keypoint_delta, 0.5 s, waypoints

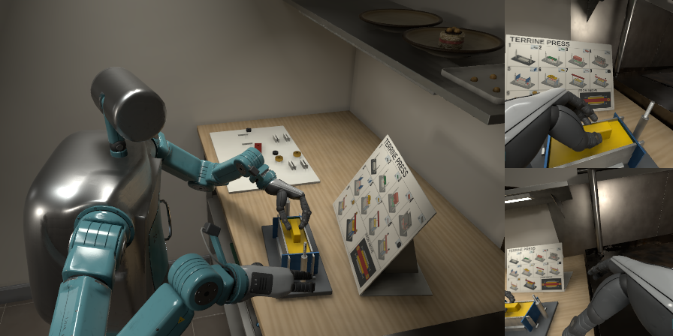R 46 623 671, 16 65 75, 98 0 -21, 96, tips 15 -12 123, 24 105 124, 6 106 125. L 115 771 1036, 12 70 -71, -99 1 -16, 20, tips 14 -28 125, 25 -62 126, 6 -63 126. Base. Camera 893, 0 50 87, 100 0 0

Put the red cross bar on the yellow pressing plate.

R499500500502500501502499500t500500500i500500500m500500500 L492423573476514512516514516t500508500i499488499m500490499 B500500500
